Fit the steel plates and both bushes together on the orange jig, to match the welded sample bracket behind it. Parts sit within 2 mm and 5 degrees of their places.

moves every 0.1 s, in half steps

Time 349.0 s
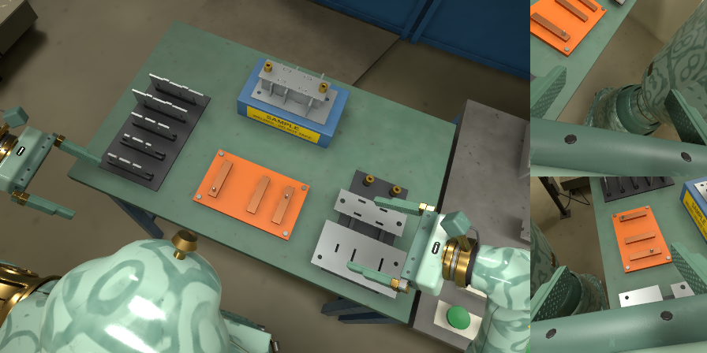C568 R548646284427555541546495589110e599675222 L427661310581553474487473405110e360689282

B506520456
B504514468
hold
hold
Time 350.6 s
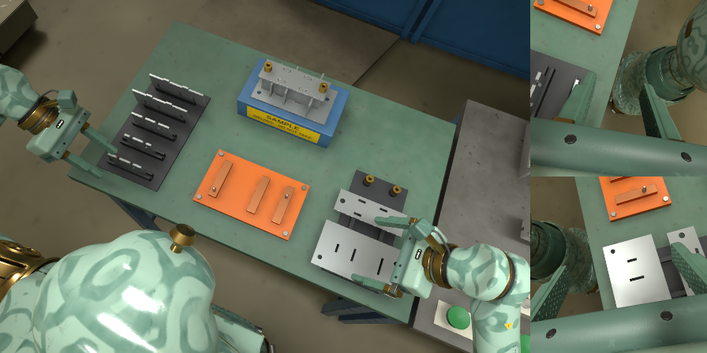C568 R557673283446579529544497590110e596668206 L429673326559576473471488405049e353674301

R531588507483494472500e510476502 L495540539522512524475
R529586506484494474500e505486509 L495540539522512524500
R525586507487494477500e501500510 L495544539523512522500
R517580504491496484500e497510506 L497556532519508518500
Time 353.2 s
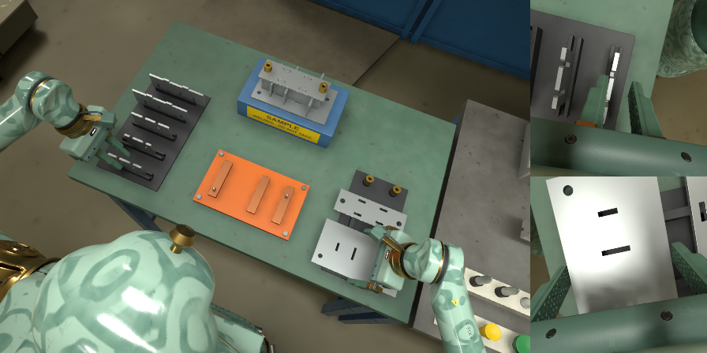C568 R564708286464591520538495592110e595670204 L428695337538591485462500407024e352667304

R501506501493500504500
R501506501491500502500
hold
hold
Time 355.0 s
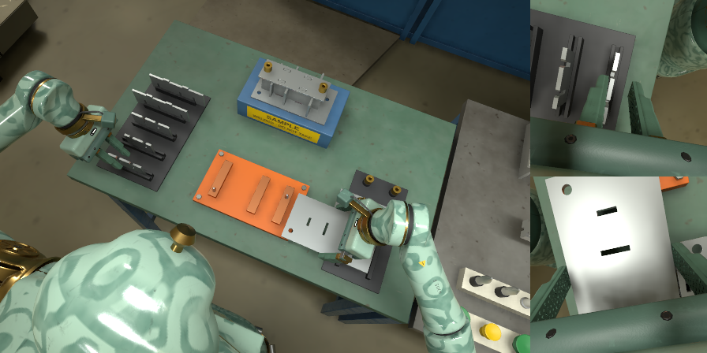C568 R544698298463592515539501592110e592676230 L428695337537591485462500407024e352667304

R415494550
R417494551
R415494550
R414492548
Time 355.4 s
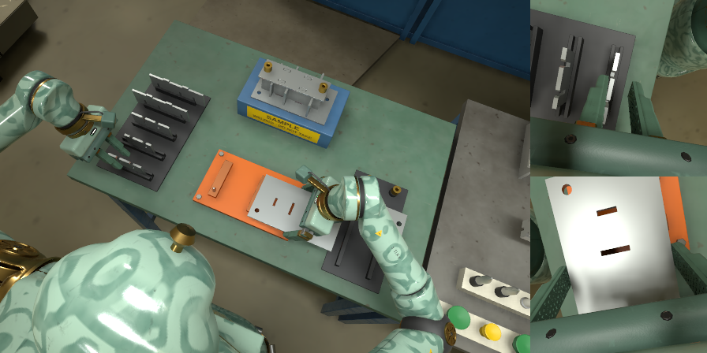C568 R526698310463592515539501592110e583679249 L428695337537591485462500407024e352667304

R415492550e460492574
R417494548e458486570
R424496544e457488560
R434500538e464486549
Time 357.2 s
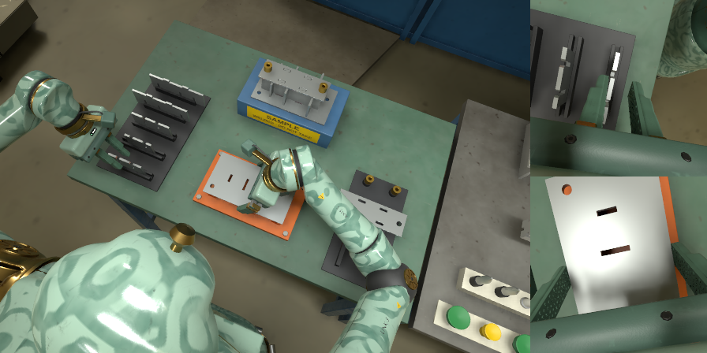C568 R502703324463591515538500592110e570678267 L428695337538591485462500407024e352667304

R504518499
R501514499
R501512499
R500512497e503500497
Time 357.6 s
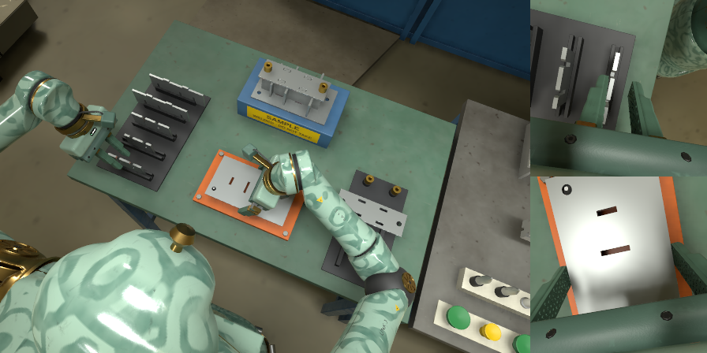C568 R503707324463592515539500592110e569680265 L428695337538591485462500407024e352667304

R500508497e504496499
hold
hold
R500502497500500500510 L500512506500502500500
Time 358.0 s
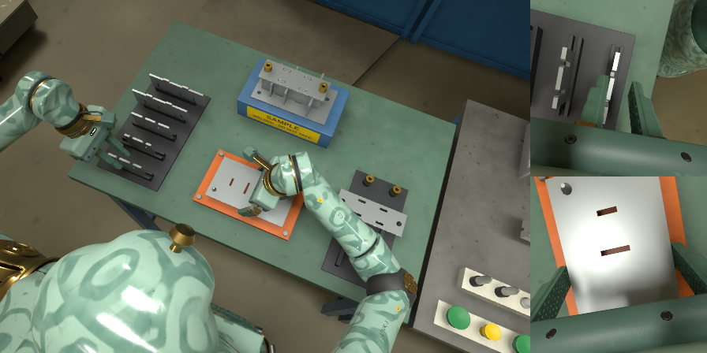C568 R503709324462591515539500592110e570680265 L428695337538591485462500407024e352667304

R503500497 L499524511
R519494491 L500530508e506516497
R536488483 L500530503e506518495
R552482477 L501524499
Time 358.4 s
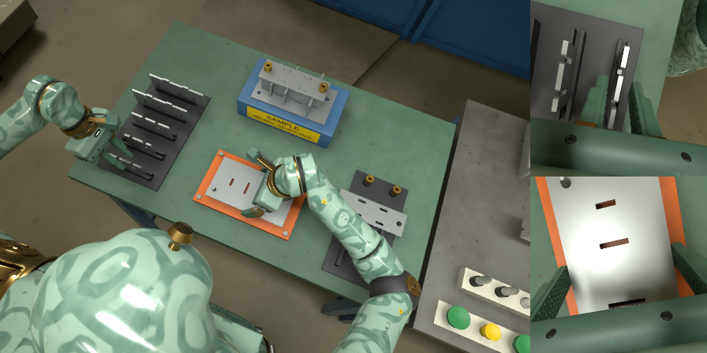C568 R505708323462591515538500592110e573680263 L427701339538591484461500408024e353670304

R559476473 L503518497501500501476
R566468472 L502510496
R572462470 L500498497
R579464474 L500474497
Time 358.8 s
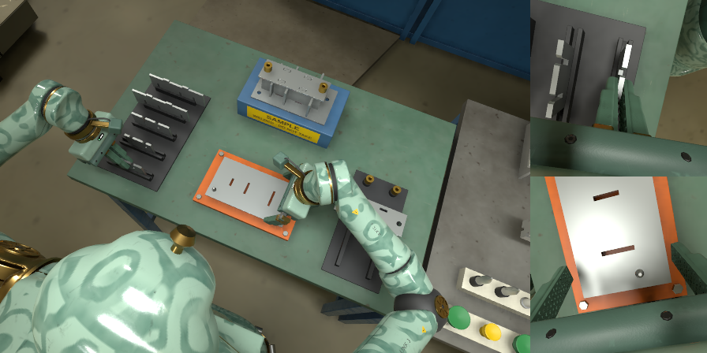C568 R519701317462591516539500592110e582675255 L428704339537592484461500408004e353671303

R587470477499500499489 L501446499
R599482481500500500500e539476445 L506424497500496500500
R604492487500500500492e534482445 L513416496500492500500
R605498491500500500500 L530434494500482500500
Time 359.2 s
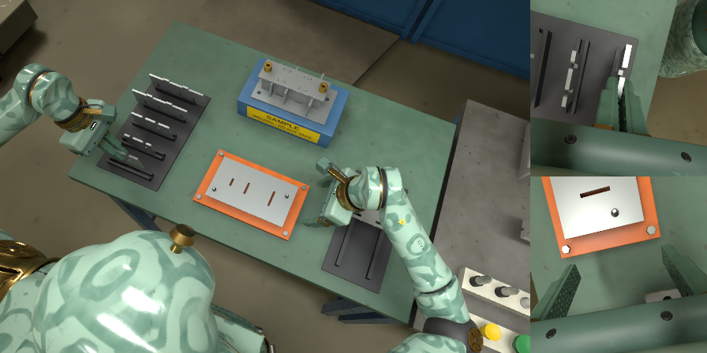C568 R540697313462591516539500592091e592669243 L429689338537592486464500407004e354666308

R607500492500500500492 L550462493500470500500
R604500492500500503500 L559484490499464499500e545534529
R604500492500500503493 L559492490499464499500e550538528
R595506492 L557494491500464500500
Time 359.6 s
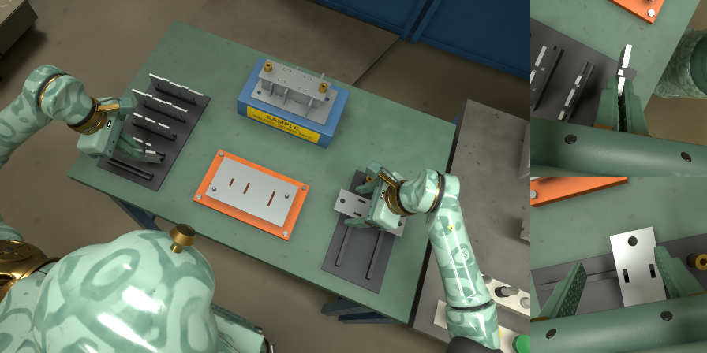C568 R564697312460590516538501592076e597664234 L441684337540592495489499401004e363671315

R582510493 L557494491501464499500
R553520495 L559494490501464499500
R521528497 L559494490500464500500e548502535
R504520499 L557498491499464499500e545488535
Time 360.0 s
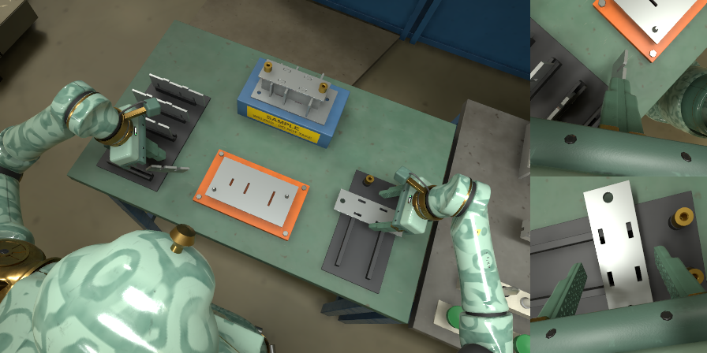C568 R576702311460590516538501592076e598662231 L455683335539592507517500401000e374674322

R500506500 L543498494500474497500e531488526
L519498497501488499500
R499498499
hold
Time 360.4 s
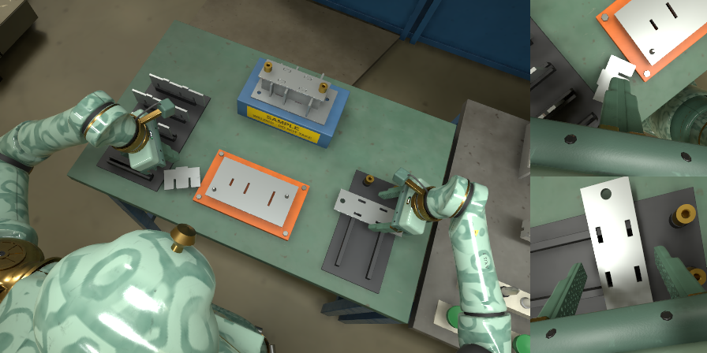C568 R576702311461591516538501592076e598663231 L460683334538592512529500404000e379672326

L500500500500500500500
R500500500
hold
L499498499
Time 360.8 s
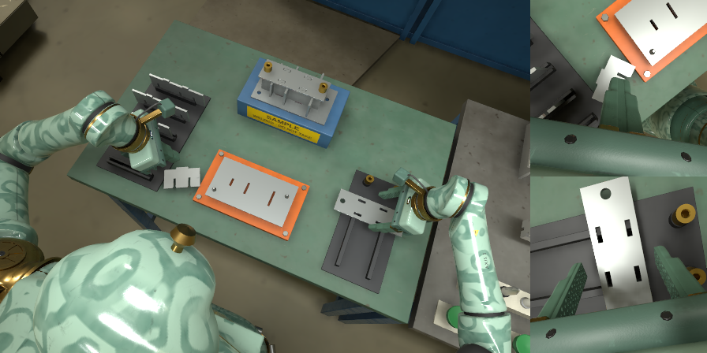C568 R576703311461591516539501592076e597663231 L460683334538592512529500404000e379672326

hold
L499502499500496500500
L500506500501486499500e493494498
L499510501501476499500e487486501
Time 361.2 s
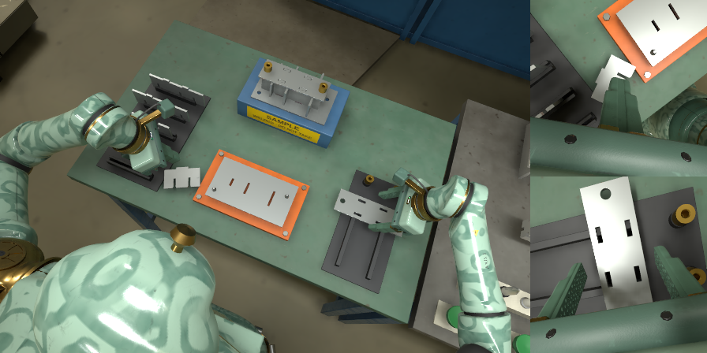C568 R576703311461591516539501592076e597663231 L460684334538591514534501406000e378672326

L499514501503470497500e487484501
L500518503503466497500e489482502
L500518503503464497500e494480505
L499516501503464497500e498480507
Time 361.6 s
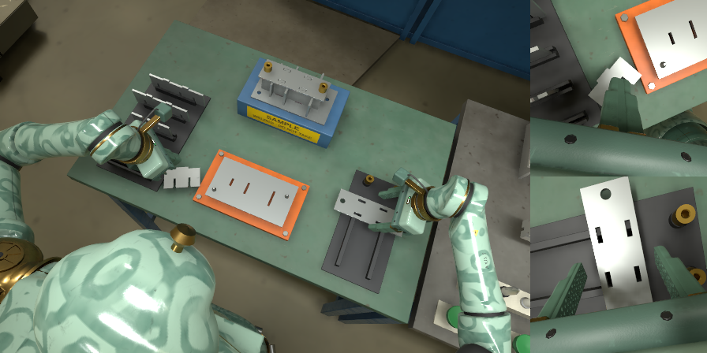C568 R576703311461591516539501592076e598663231 L460687335534590525556502417000e376668326

L497516500501464499500e500480508
L497518500500464497500e504480510
L499518501502464496500e505478512
L499518501502464496500e508460517
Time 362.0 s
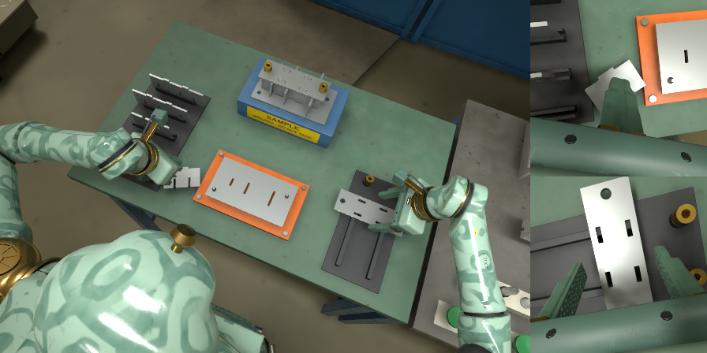C568 R576703311461591516539501592076e598663231 L460692336528589535577501436000e376663328

L499516499502464496500e510442523
L497516500502464496500e516436523
L497518500500464497500e524434524
L497518500500464497516e531440523
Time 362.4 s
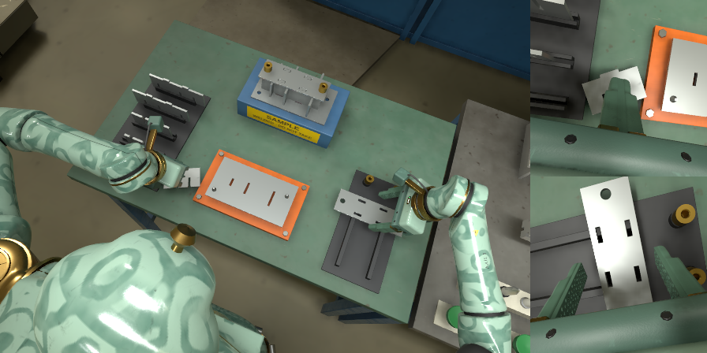C568 R576702311461591516539501592076e598663231 L459696336519588543592500460000e380650334

L496518498500462497500e536446522
L496518498502464496540e536454519
L497516500500464494540e538462515
L497516500499464496540e539470513
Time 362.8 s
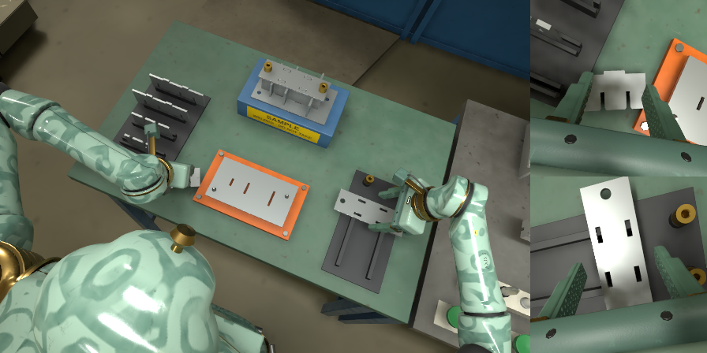C568 R576703311461591516539501592076e597663231 L459700336510587548599496487056e388640338

L496516498500468497540e535480512
L497518497500476497517e529488508
L499524499500484497500e524492505
L500522500e518494502
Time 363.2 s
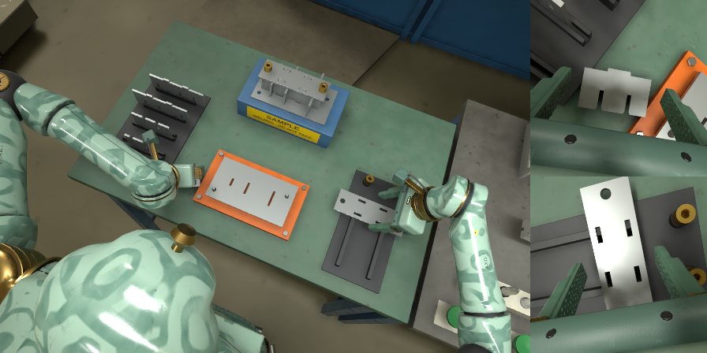C568 R576703311461591516539501592076e598663231 L458704336502587550600494506100e395637340

L499510499500498500500e508498500
L500500497
hold
hold
hold
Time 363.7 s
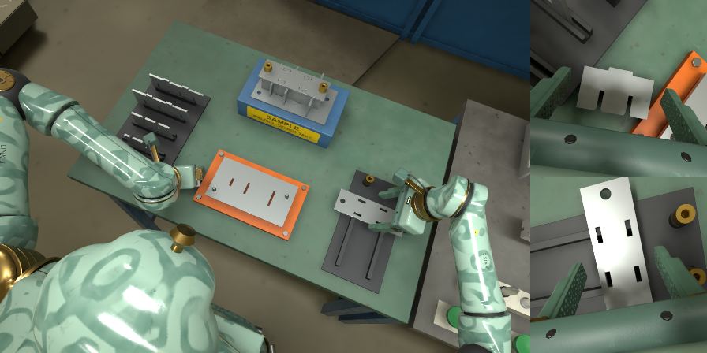C568 R576703311461591516539501592076e597663231 L458706336502587550600494507100e396636340

L501510499497500503500
L503522500494500503500e510504502
L503524500e510500502
L503518500e510500502
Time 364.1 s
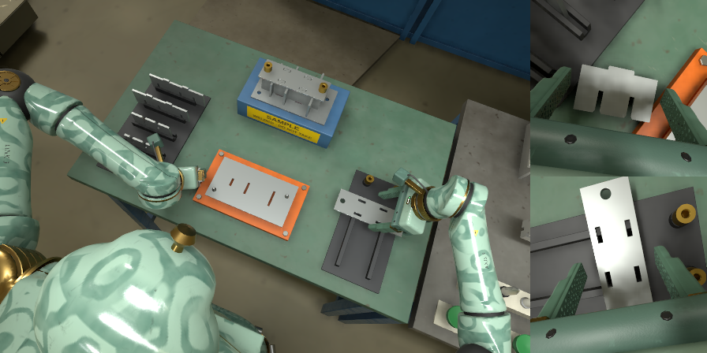C568 R576703311461591516539501592076e598663231 L459710336501588548600495507100e397637340

L500510497
L499502499
L500500500500500500460
L500500500500500500460
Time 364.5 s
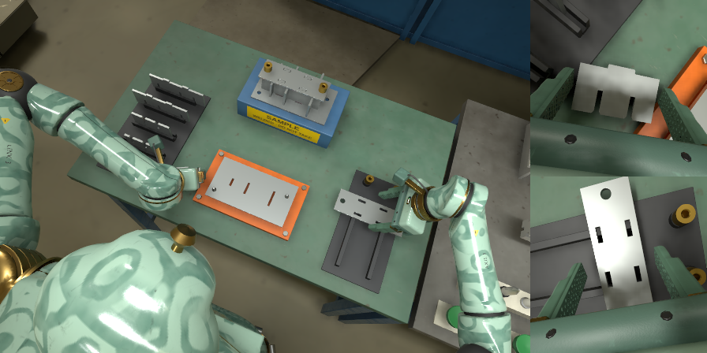C568 R576703311461591516539501592076e598663231 L459711336501588548600495507088e398637340

L500500500501500501460
L500500500501500501490
L499488499500500500490
L499466499501500499490
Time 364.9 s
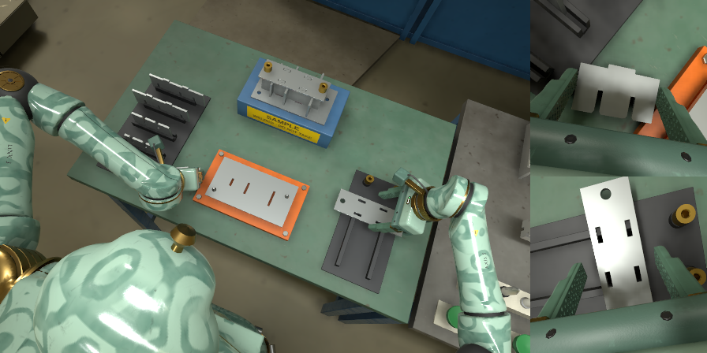C568 R576703311461591516539501592076e598663231 L459710336501588548600495507088e398636340

R499498499 L500448500503498497500
L504444499500496494500
L511454498495492488500
L520470495488486481500
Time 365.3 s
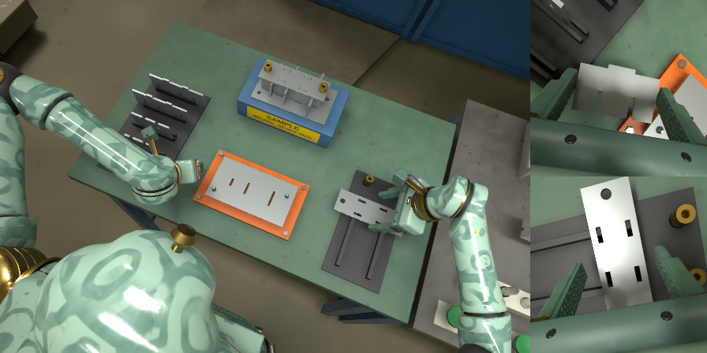C568 R576702311461591516539501592076e598663231 L460699336504588547599490511088e395631339

L524480494484482477500
L524484494483480475500
L527486494483480475500
L527488494483480475500
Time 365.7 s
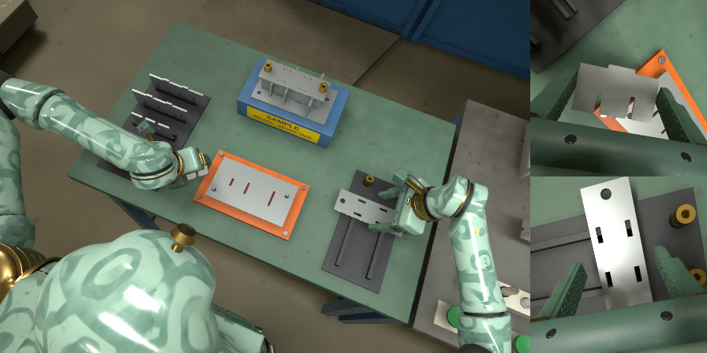C568 R576702311461591516539501592076e598663231 L466696335514592537593475527088e391636339

L526490493480482475500
L526492493478482476500
L526494493478482476500e486522494
L526498493478482476500
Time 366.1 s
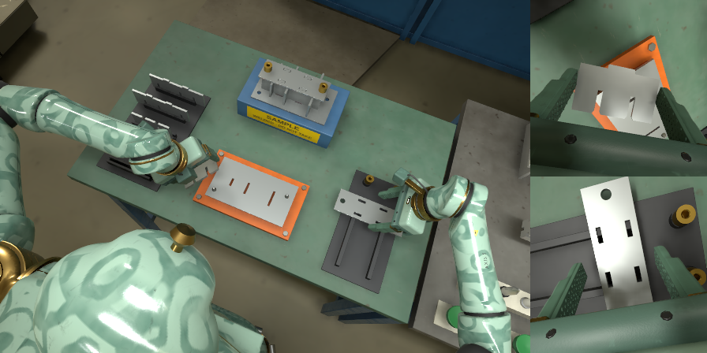C568 R576702311461591516539501592076e598663231 L472694333526593525582465545088e388641337

L526498493477484478500
L527500491477484478500
L529500493476484479500
L526500493474486478500
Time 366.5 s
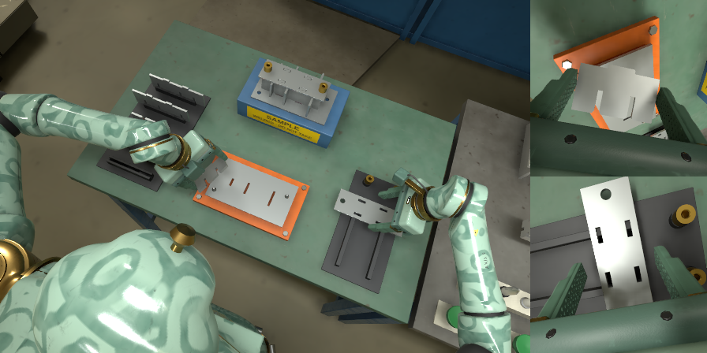C568 R576703311461591516539501592076e597663231 L478695332539591512569462562088e385648336

L526500493474486478500
L526500493473486479500
L526500493473488482500
L527500491471490480500
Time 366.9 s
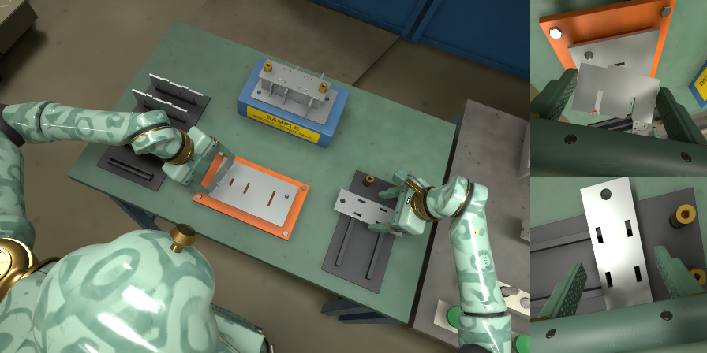C568 R576703311461591516539501592076e597663231 L484695330552585499556467576088e384656334

L527498491471490480500
L526498493471492480500
L526500493471492480500
L526500493468492480500
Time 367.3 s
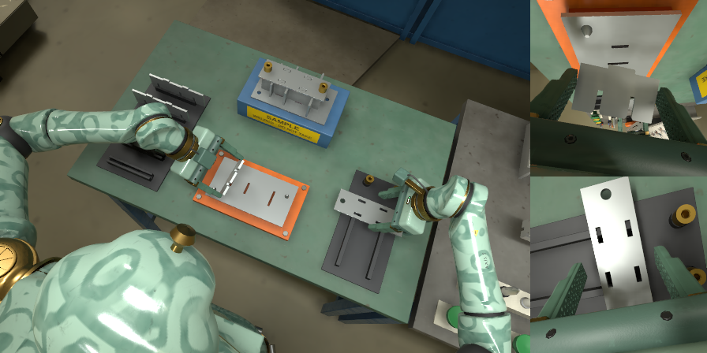C568 R576702311461591516539501592076e597663231 L490696329565575484546478586088e383663332

L526500493470494482500e502528490
L526500493470496482500
L524500494471496480500
L522500494474496483500
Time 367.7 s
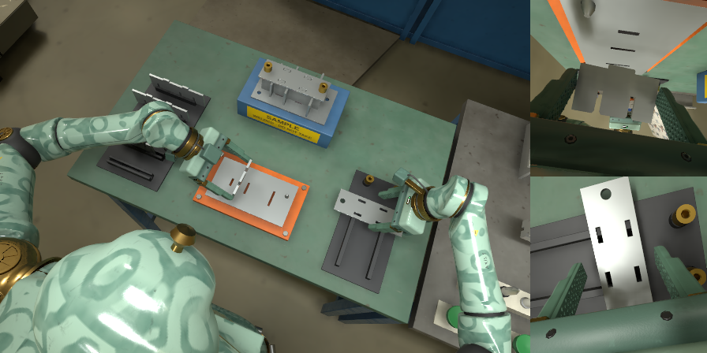C568 R576703311461591516539501592076e597663231 L496696328575559471541492591088e384670329

L517504495478496488500
L510512496486498491500
L504514499493498495500
hold
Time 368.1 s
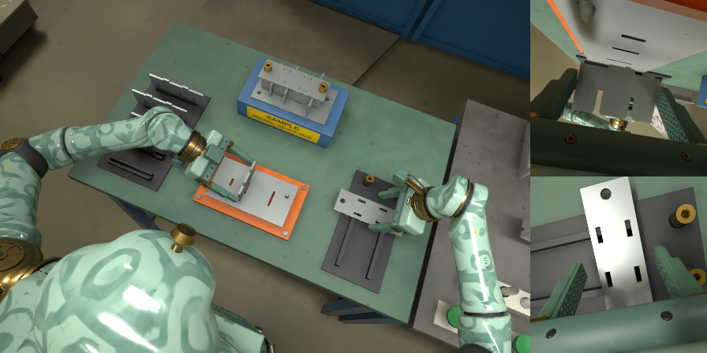C568 R576703311461591516539501592076e597663231 L499699327579551466539500592088e385676327

L499500499
hold
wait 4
L500496497
hold
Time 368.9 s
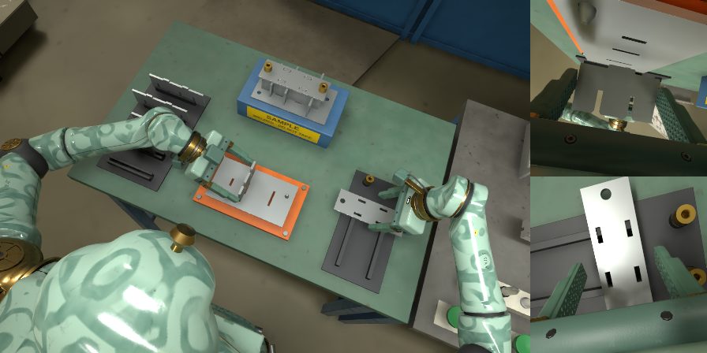C568 R576703311461591516539501592076e597663231 L499699327579551467538501592088e385676327

hold
hold
L499512501500500497500
L497524503
L499520501501500499500
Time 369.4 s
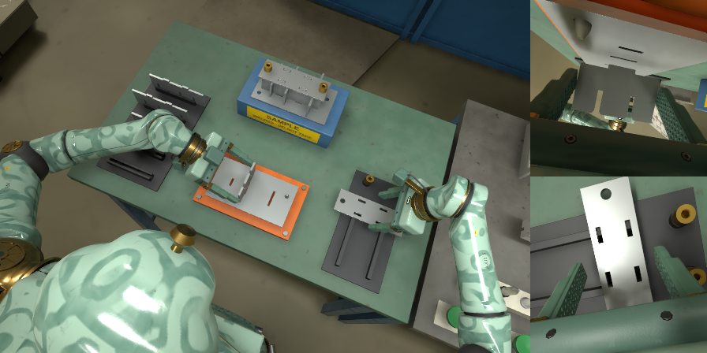C568 R576703311461591516539501592076e597663231 L499701327580550467539500592088e385677326

L500512500
L499510499
L499510499
hold
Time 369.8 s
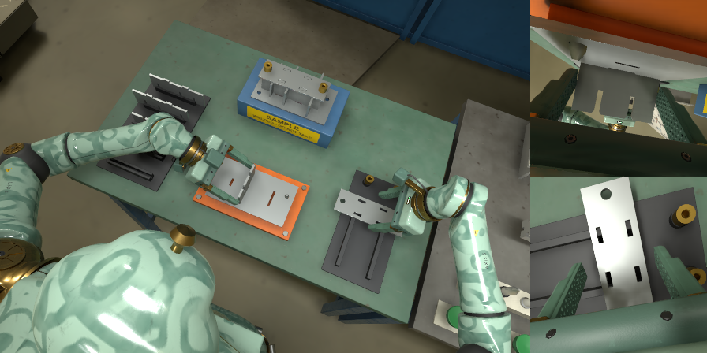C568 R576702311461591516539501592076e597663231 L499704327580550467539500592088e385678325

hold
L500502500501500501512
hold
L500500500
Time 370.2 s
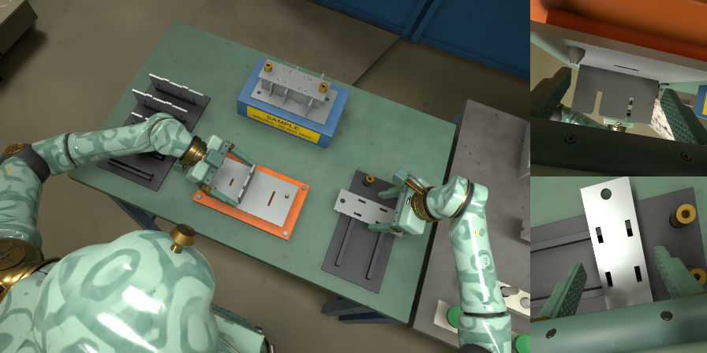C568 R576703311461591516539501592076e597663231 L499705327580551467539500592100e385678325

hold
L499494499
L499476499
L499456499
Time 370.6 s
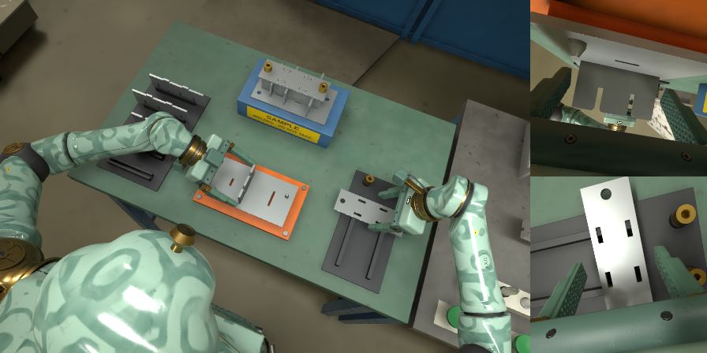C568 R576703311461591516539501592076e597663231 L499702327580551467539499592100e385677326

L499442499
L499436499
L499448499
L500464497
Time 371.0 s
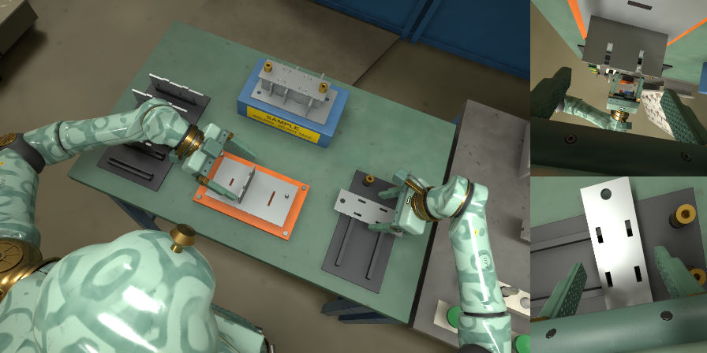C568 R576702311461591516539501592076e597663231 L498690327580551467538499592100e385672329

L500480500
hold
hold
hold
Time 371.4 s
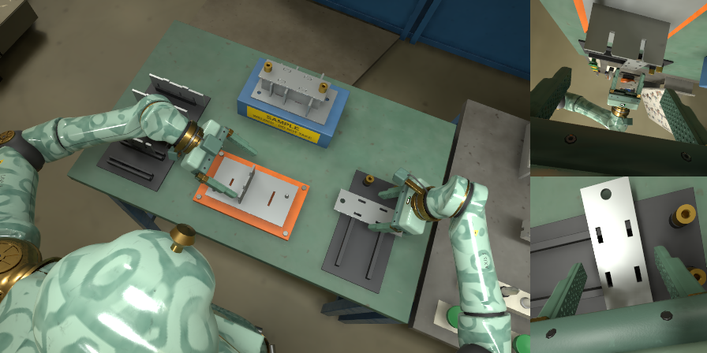C568 R576703311461591516539501592076e597663231 L498688327580551467539500592100e385671329

L499470496
L496442496499504499500
L490440498499512496500
L484450501499522490500
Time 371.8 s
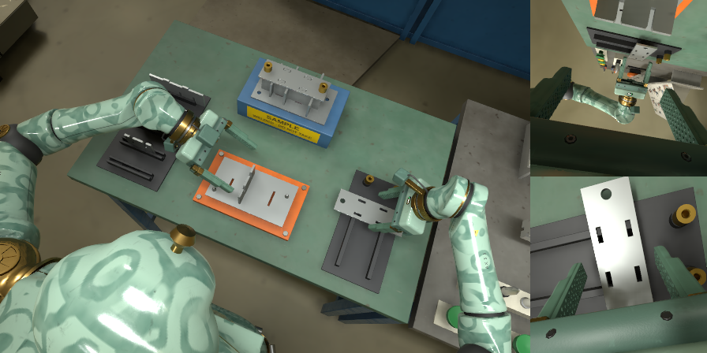C568 R576702311461591516539501592076e597663231 L497677327579548462544499590100e385668331

L479464503499530484500
L474480502498532483500
L473488500498534483500
L474488502501534483500
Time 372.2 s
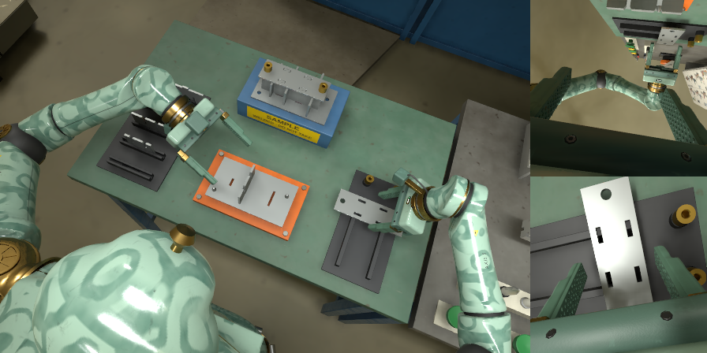C568 R576702311461591516539501592076e597663231 L491673327572538442565493576100e387668331

L473488503501534483500
L473490503501534483500
L473490503499536482500
L472492501501536483500
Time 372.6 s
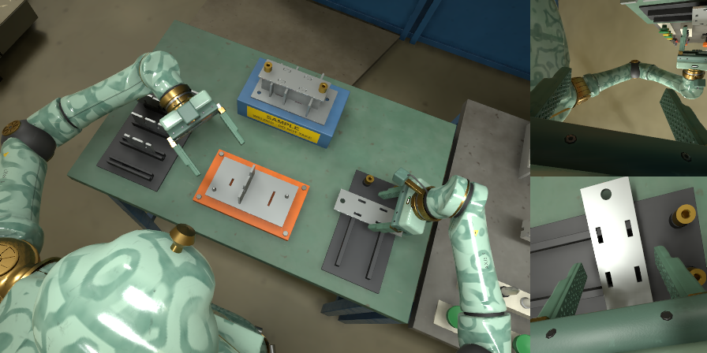C568 R576702311461591516539501592076e597663231 L485670328559529425581483556100e391667333

L470492503502534482500
L471492504504532483500
L470494506505534482500
L470496506507534480500
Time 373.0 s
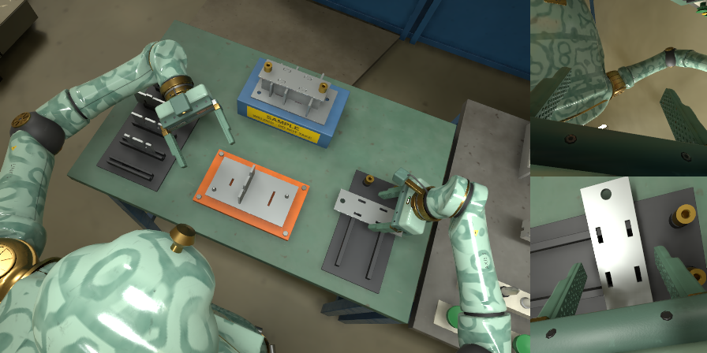C568 R576703311461591516539501592076e597663231 L479669330542525413589470534100e396664336

L471498504509532481500
L470498506511530479500
L470498506511530479500
L471500507511530479500
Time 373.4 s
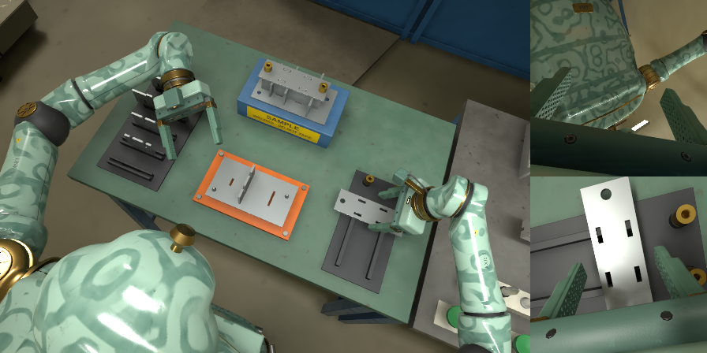C568 R576702311461591516539501592076e597663231 L472669331525526407588454511100e401658338

L471500507511530479500
L471500507512530478500
L471500507512530478500
L471500507512530478500
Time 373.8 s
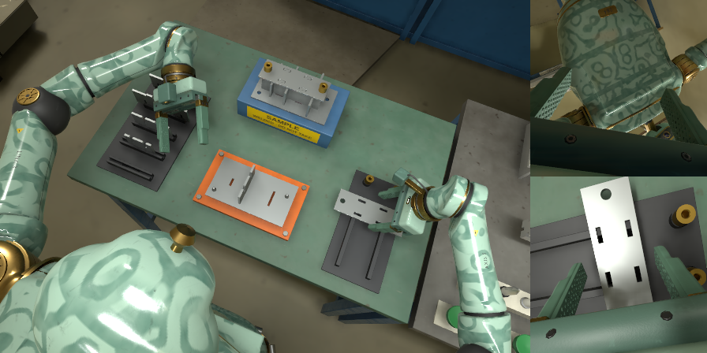C568 R576703311461591516539501592076e597663231 L466669333508532405579440487100e404650340

L473500509512528478500e512434508
L473502509515528478500e508428503
L473500509517526477500e506434500
L473500509518526475500e503438497
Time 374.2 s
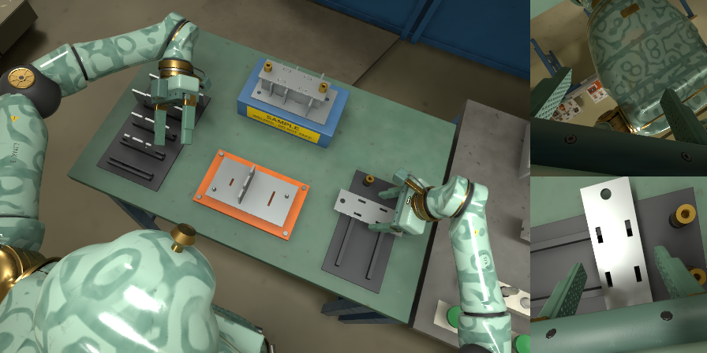C568 R576702311461591516539501592076e598663231 L460669335496542409563431465100e406636341

L474500510518524475500e499448496
L473500511518522475500
L473500511521522476500
L475500512521522476500
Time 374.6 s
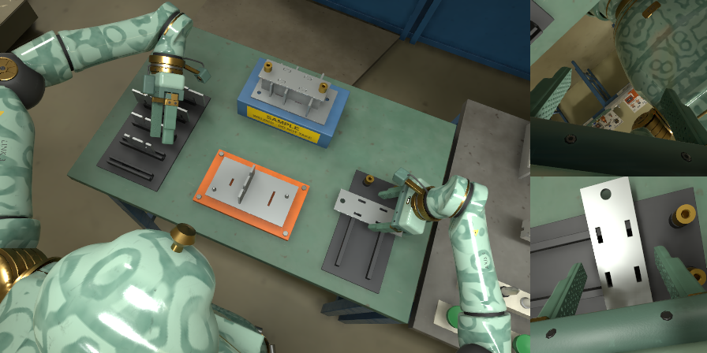C568 R576703311461591516539501592076e597663231 L454669338490556418541427445100e403627340

L477498510518520475500
L477498513520520474500
L477500513521520476500
L477500513521520476497
